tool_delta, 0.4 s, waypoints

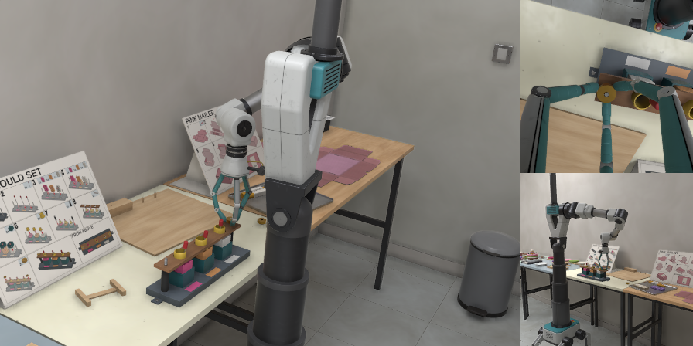R -16 798 1713, 0 100 0, -73 0 -68, 25, tips 0 -19 198, 17 9 199, -16 9 199. Base. Camera 1705, 3 35 94, 100 -9 0

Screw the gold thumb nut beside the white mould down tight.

R500500499500500442507t500496500i504502500m497502500 B500500500
